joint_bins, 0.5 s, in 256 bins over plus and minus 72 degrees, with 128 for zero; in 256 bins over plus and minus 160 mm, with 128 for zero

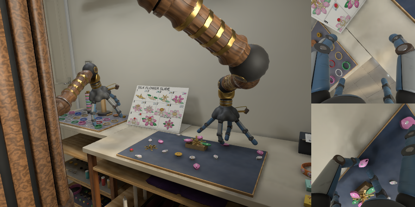R joints 45 57 -92 70 59 -77 -145, 740 -317 44, -1 0 -100, -99 10 1, 35, tips 0 -27 178, 146 0 158, 0 27 179, -145 0 159. L joints 6 0 10 120 5 -100 76, 582 354 144, 34 0 -94, 0 -100 0, 195, tips 0 110 179, 110 0 179, 0 -110 179, -110 0 179. Torso joints 492. Base. Camera -298 -603 470, 81 55 -21, 55 -83 -4

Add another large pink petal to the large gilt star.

127 127 128 125 127 130 127 47 128 128 128 128 128 128 128 128 128 128 128 128 128 128 128 128 128 128 128 255 128 128 128 128 128 128 128 128 128 128 128 128 128 128 128 128
